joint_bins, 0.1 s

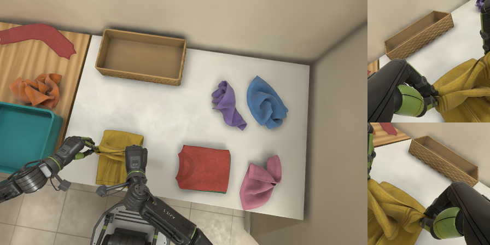R joints 78 37 -85 102 45 -54 69, 568 -56 100, 12 26 -96, 97 19 17, 0, tips 17 41 124, 17 53 126, 4 47 126, -13 47 122, -28 49 110. L joints 71 43 -76 104 47 -54 60, 564 97 101, 11 -27 -96, -97 18 -17, 0, tips 15 -38 125, 23 -50 126, 5 -50 127, -13 -47 122, -27 -49 109. Torso joints 350. Base. Camera 573 -264 897, 19 3 -98, 16 -99 0

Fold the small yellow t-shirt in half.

124 131 129 134 119 128 135 0 128 128 128 128 128 128 128 128 128 128 128 128 128 128 128 126 129 128 133 121 125 134 0 128 128 128 128 128 128 128 128 128 128 128 128 128 128 128 128 128 128 128
